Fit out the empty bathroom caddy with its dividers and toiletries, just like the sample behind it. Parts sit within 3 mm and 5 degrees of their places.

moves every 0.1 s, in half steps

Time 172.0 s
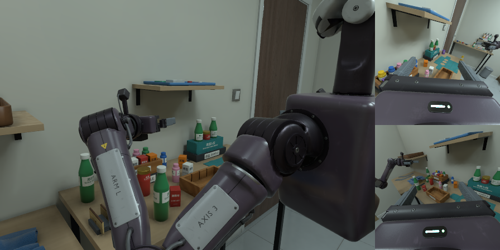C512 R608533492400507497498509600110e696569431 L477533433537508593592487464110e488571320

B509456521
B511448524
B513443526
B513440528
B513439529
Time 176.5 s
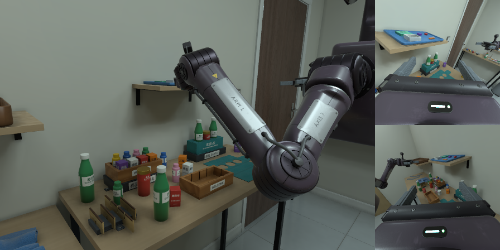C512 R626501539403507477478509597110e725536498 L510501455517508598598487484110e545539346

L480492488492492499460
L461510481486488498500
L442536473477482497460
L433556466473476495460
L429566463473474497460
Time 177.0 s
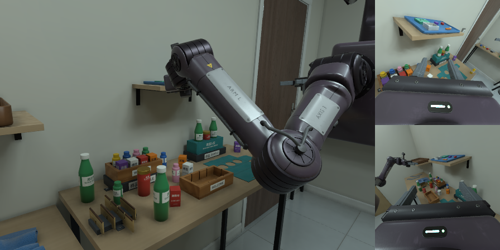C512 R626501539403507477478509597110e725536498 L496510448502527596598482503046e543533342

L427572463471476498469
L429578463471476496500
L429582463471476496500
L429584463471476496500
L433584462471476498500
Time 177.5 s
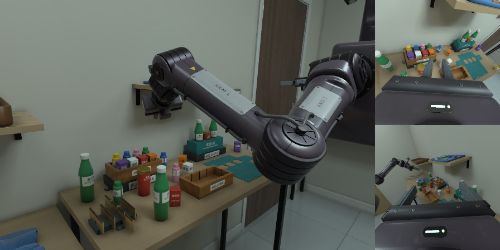C512 R626501539403507477478509597110e725536498 L476532438483552584594483529022e542526339

L435586462471476498500
L437586464473476497500
L437588464475476497500
L439590465475478497500
L443590467475480497500
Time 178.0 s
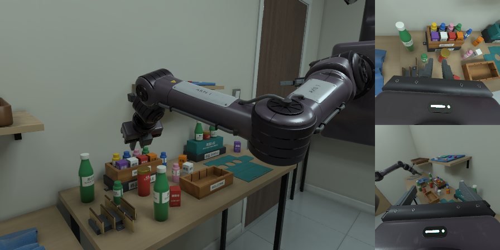C512 R626501539403507477478509597110e725536498 L458557429469571563585490552022e538518338

L448588468478480499500
L452588468480480499500e474478521
L456592469482482498500e478512533
L461596475486486498500
L476590485490490499500
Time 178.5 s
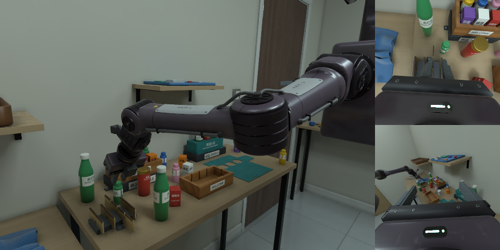C512 R626501539403507477478509597110e725536498 L445584421463581545576499566022e531516345

L491576493494494501500
L500552498
L502528500
L502508500500500500500
hold
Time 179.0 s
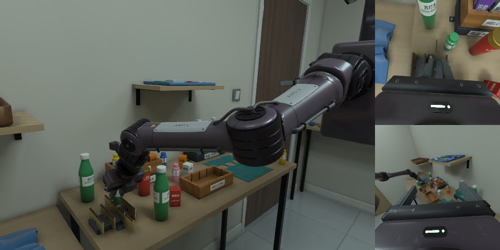C512 R626501539403507477478509597110e725536497 L444594421462582543574500567022e531523349

L502498500
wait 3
L504496498
L506496497
hold
hold
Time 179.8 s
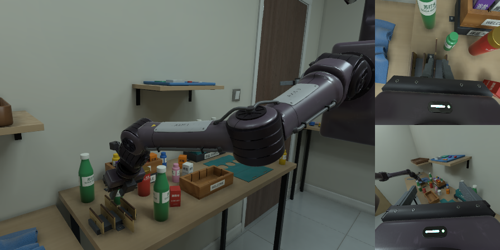C512 R626501539403507477478509597110e725536498 L444594420462582542574500567022e531522349

L502496500
hold
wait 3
L496510501
L490524501
L490534501500498500500
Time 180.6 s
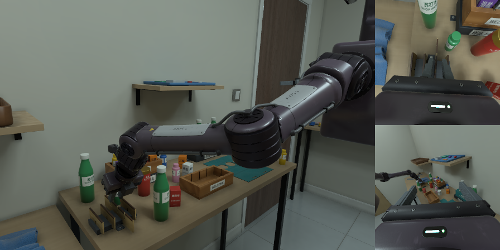C512 R626501539403507477478509597110e725536498 L443596421462582543574500567022e531524351

L492536501500498500478
L496530501
L500516498
L504506498
hold
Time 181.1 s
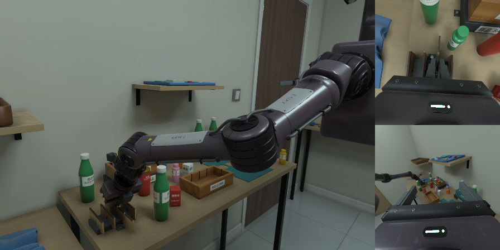C512 R626501539403507477478509597110e725536498 L442603421462582542574500567004e531527354

L502498500
hold
hold
hold
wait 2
L504486498
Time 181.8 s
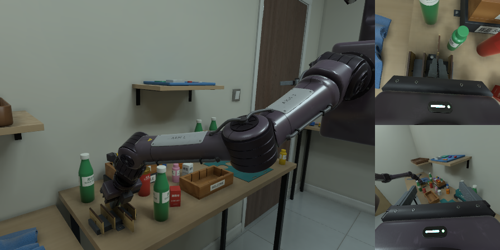C512 R626501539403507477478509597110e725536498 L442603421462582542574500567003e531528354

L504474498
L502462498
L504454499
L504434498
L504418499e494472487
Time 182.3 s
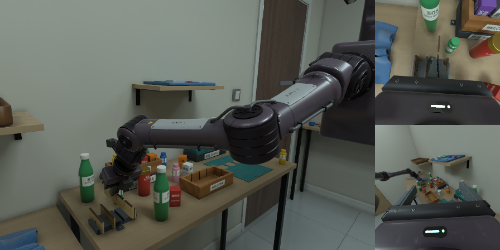C512 R626501539403507477478509597110e725536498 L442590421461582542574500567003e530522351

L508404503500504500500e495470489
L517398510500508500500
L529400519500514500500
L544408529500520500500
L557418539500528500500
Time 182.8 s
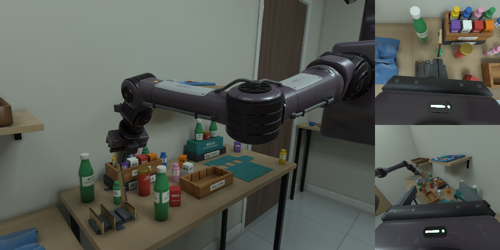C512 R626501539403507477478509597110e725536497 L449564426467582546582501557000e529512347

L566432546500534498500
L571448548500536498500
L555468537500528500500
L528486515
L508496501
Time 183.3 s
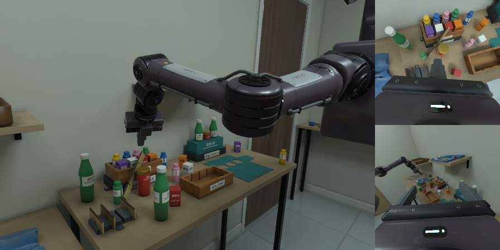C512 R626501539403507477478509597110e725536498 L461554436478582552593501538000e528509347

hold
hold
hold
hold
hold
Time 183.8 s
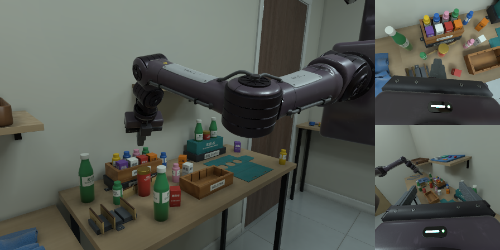C512 R626501539403507477478509597110e725536498 L461554435478582552593500538000e528509347

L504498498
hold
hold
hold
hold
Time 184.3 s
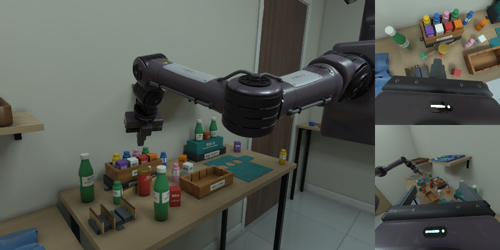C512 R626501539403507477478509597110e725536497 L461554435478582552593500538000e528509347

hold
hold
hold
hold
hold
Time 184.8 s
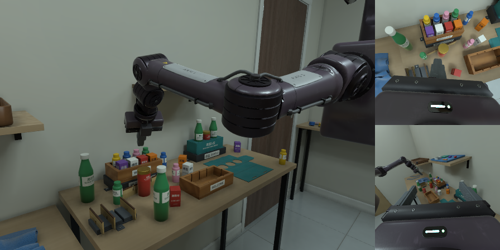C512 R626501539403507477478509597110e725536498 L461554435478582552593500538000e528509347

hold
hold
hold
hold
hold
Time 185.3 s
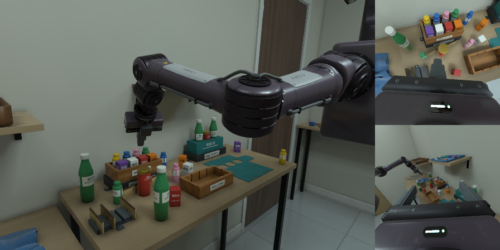C512 R626501539403507477478509597110e725536498 L461554435478582552593500538000e528509347

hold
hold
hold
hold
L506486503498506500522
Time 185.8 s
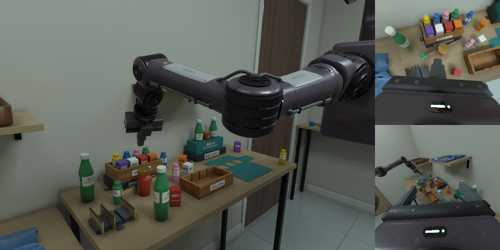C512 R626501539403507477478509597110e725536498 L461554435479583552593500537000e528509347

L513476508496512501500
L520476516492520501500e482500531
L527480523490528501500e477496539
L528480527490530501500e473488544
L527486525488530500500e478476537
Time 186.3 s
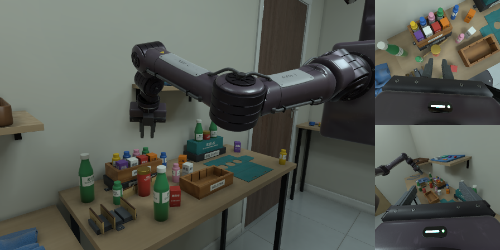C512 R626501539403507477478509597110e725536498 L467548441490587549599503515022e523508355

L527488523488530500500e480456531
L527488523490530501500e479450529
Re500500500 L527490523490530501500e482452533
L529494525488532500500e481452541
L530496526486534500500e486446546
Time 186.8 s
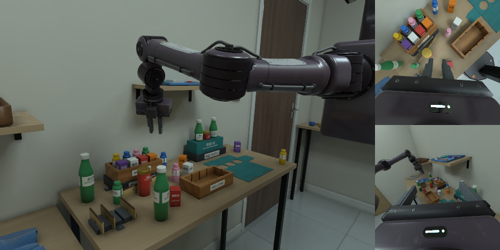C512 R626501539403507477478509597110e725536497 L474546448503592540599504485022e518495363

L530498526486536502500e486450552
L527498523488532502500e490458550
L525500519490526499500e494462545
L518502512492520501500e496474535
L511506507496512501500e497486525
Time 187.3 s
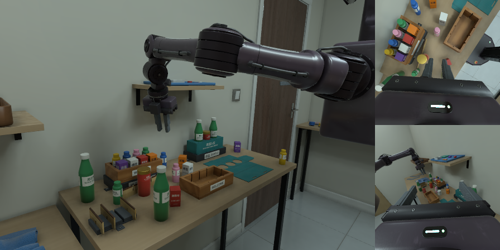C512 R626501539403507477478509597110e725536497 L480547454511595529592502460022e516484374

L506508501e498496514
L502502498500502500500e499498508
L501500496
hold
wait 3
L500500498
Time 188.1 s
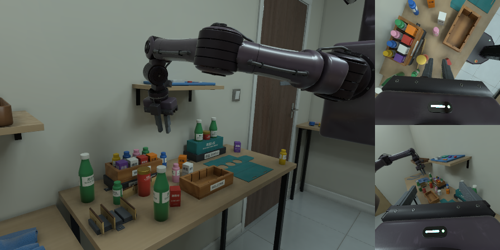C512 R626501539403507477478509597110e725536497 L480547454511595529591502459022e516484375

hold
L502500498
hold
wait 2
B504506500
B512518500
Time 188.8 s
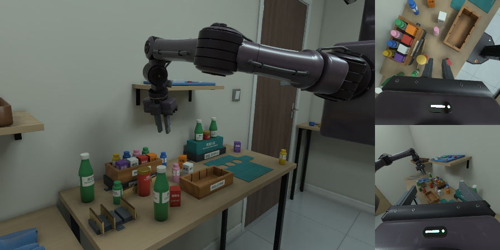C512 R626501539403507477478509597110e724536497 L480547454511595529591502459022e515484375

B521531500
B527541500
B530546500
B529545500
B525539500
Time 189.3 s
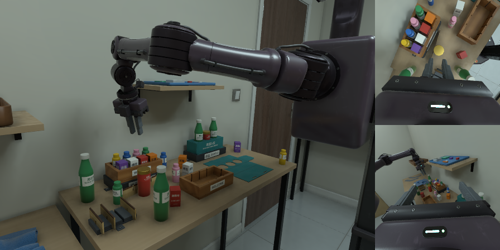C512 R598501535403508477478509597110e699536494 L452549450512595529591501459022e490484371

B519528499
B510515499
hold
hold
hold
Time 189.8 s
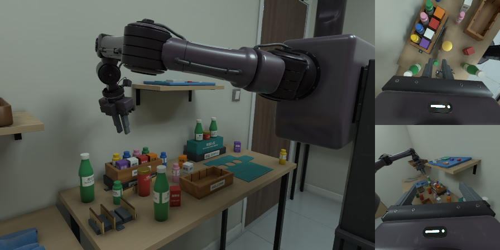C512 R591501534403507477478509597110e690537491 L445547449511595529591502459022e480484369

hold
hold
hold
hold
hold
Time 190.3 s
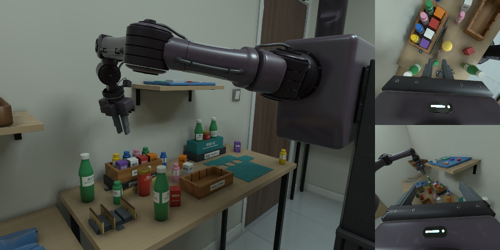C512 R590501534403507477478509597110e690536492 L444548449512595529591501459022e480484370

hold
hold
L502516500500504500500
L502538502500506500500e499498508
L504566501498510500500e498496516
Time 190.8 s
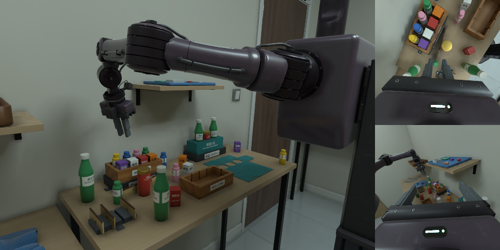C512 R591501534403507477478509597110e690536492 L445552449512595528590501456022e480484370

L506586501498514500500e496506519
L506600501498514500500e493526525
L506604501498514500500e491534527
L506606501498516500500
L504602501500514500500
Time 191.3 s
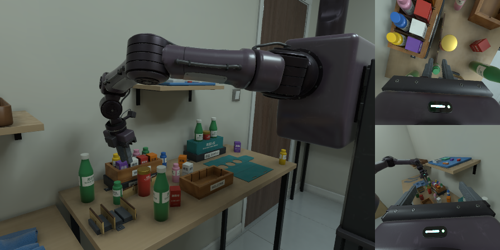C512 R591501534403507477478509597110e690536492 L446579451516596524583500444022e479490377

L504590501500512500500
L504572501500510502500
L504546499
L504524498
L502506498500500500500
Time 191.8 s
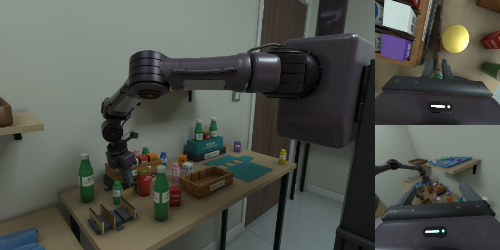C512 R591501534403507477478509597110e690536492 L447596451517596522579500438022e479497382

hold
hold
hold
L506512503
L509526507
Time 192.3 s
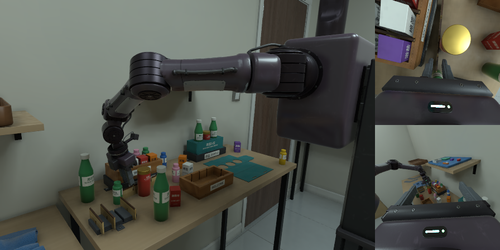C512 R591501534403507477478509597110e690536492 L447598452518596522579500438022e479498383

L509534507
L505534505500502502478
L504528501
L502516500500500500500
L500506498
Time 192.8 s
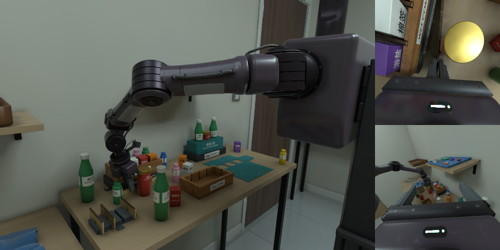C512 R591501534403507477478509597110e690536492 L448606453517596522578500438004e479502387

hold
hold
L500488498
L500476500
L498464502
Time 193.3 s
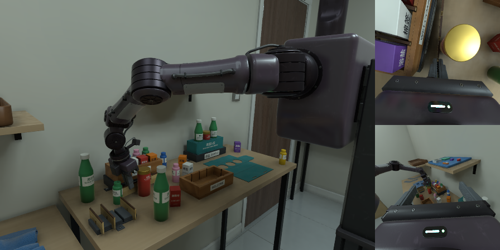C512 R591501534403507477478509597110e690536492 L448602454517596522578500438003e479501386

L498454500
L500434500
L502418500
L504408499
L510406501500498500500
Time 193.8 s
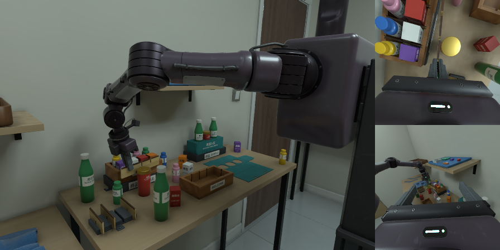C512 R591501534403507477478509597110e690536492 L448582454517596522579501438003e479492382

L533420504500490500500
L559440507498484498500
L582462514500478498500
L595478518500474500500
L603492519500482500500e502502482
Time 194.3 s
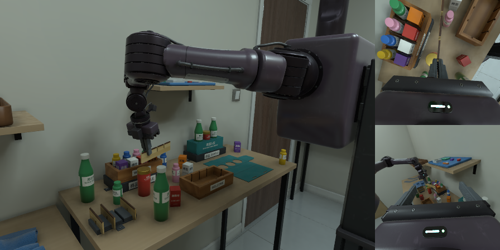C512 R591501534403507477478509597110e690536492 L467570458512596524588500453003e480488371

L603504521
L601514521500510498500
L601518519500522498500
L601522519502528500500e496500533
L601528517502530500500
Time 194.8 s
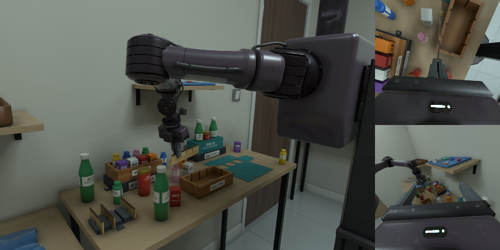C512 R591501534403507477478509597110e690536492 L495575464516596522580500440003e479489375

L595536516500528500500
L589544515500526498500
L568548512502520498500
L543546507502514500500
L520534501
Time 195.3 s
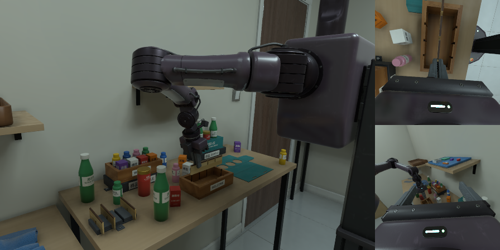C512 R591501534403507477478509597110e690536492 L514587468521596519567500426003e479494387

L506520497500502500500
L499508496
hold
hold
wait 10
L499500496
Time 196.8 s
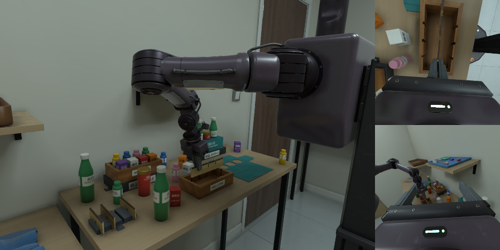C512 R591501534403507477478509597110e690536492 L514589467521596518567500426003e479495388

L499506496
L499510496
L499510496
L498508496
L497508494
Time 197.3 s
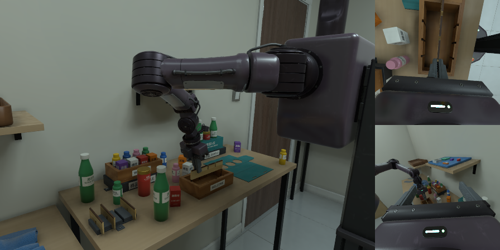C512 R591501534403507477478509597110e690536492 L513592467521596518567500426003e479496388

L499510496
L499510496
L499510496
L500510498
L500510498
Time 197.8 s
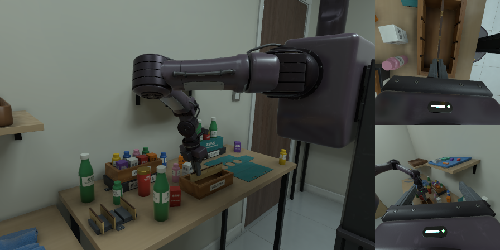C512 R591501534403507477478509597110e690536492 L513595467521596518567500426003e479498388

L500508498
L499508496
L499508496
L500510498
L500510498
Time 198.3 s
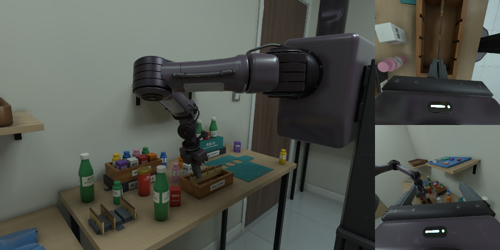C512 R591501534403507477478509597110e690536492 L513598467521596518567500426003e479499389

L500510498
L500510498
L499508496
L499508496
L500510498
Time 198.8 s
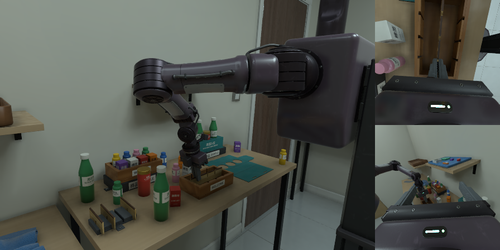C512 R591501534403507477478509597110e690536492 L513600467521596519567500426003e479500390

L500510498
L500510498
L500510498
L502508498
hold
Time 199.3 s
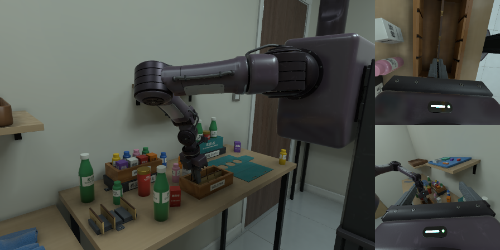C512 R591501534403507477478509597110e690536492 L513603467521596519567500426003e479502390

hold
L500498498
hold
hold
hold
L500500498500500500512
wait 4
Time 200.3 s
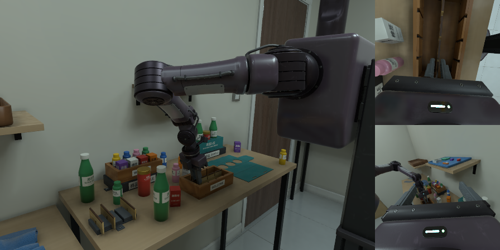C512 R591501534403507477478509597110e690536492 L513603467521596518567500426015e479502390

hold
L501494496
L501478496
L498458496
L493434493502498500500
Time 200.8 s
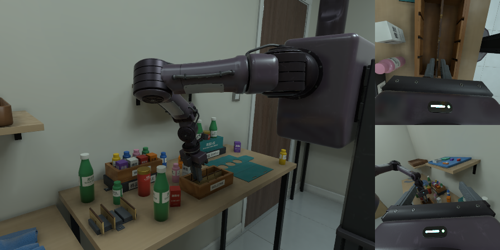C512 R591501534403507477478509597110e690536492 L513598467521596518567500426015e479500389

L486418488502492500507
L471414475504482499500
L453420466506474499500
L440434455506468499500
L435452452506466499500
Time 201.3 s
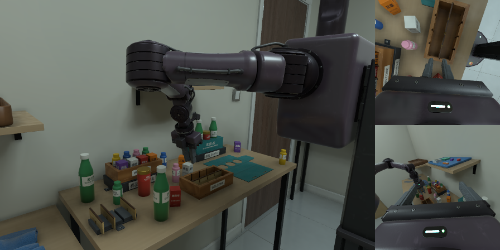C512 R591501534403507477478509597110e690536492 L503577460517595526580503440022e480492371

L434466454508464499500
L433476452508464501500
L433482452506464501500
L433488452506464499500
L433494452508464499500
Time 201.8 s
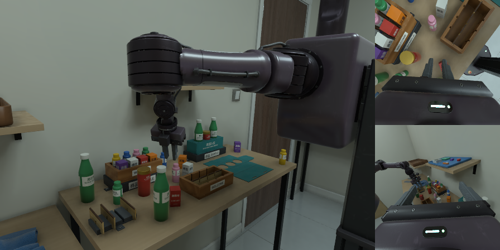C512 R591501534403507477478509597110e690536492 L487571449507593536594505468022e487493349

L433496452508464501500
L431498452508464501500
L433504452506464499500
L433508452506464499500
L433508452508464501500
